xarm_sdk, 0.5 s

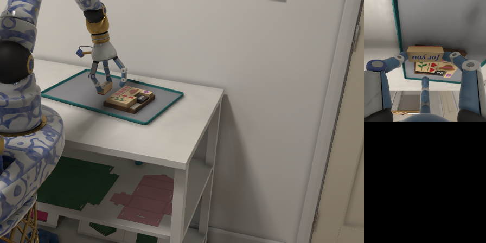R 533 -91 863, -2 -23 -97, 84 -53 11, 74, tips 0 -47 146, 40 24 147, -36 21 146. Base. Camera -1056 -677 1562, 88 18 -44, 23 -97 7
arm.set_servo_cartesian([533.1, -90.6, 863.3, 173.8, 11.6, 56.4])
arm.set_gripper_position(443)
arm.move_thumb(0.0, -46.9, 146.5)
arm.move_index(40.2, 23.9, 146.8)
arm.move_middle(-35.6, 20.9, 145.8)
base.move(0.0, 0.0, 0.0)

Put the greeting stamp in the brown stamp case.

arm.set_servo_cartesian([520.1, -199.5, 857.0, 173.8, 12.0, 49.0])
arm.set_gripper_position(353)
arm.move_thumb(0.0, -42.9, 146.1)
arm.move_index(36.6, 19.2, 146.5)
arm.move_middle(-35.2, 20.8, 145.8)
base.move(0.1, 0.0, 0.0)
